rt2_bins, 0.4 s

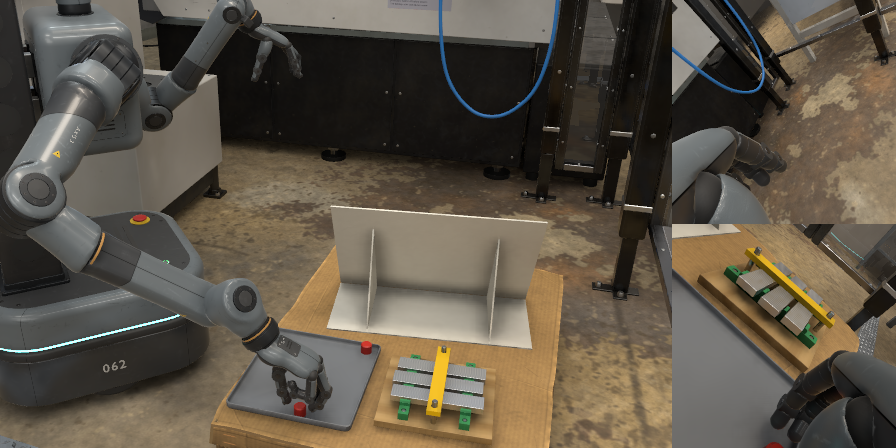R 256 -582 185, 0 0 -100, 81 -59 0, 31, tips 17 23 124, 26 70 125, 6 71 125, -13 40 67. L 553 221 542, 0 0 -100, -100 0 0, 96, tips 17 13 122, 29 -106 123, 6 -107 125, -18 -107 121. Base. Camera -144 -1496 1000, 41 80 -43, 89 -45 1

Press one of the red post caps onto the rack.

0 128 129 121 128 128 128 218 128 133 128 127 122 128 128 123 128 128 128 128 128 128 128 128 128 128 0 128 128 128 128 128 128 128 128 128 128 128 128 128 128 128
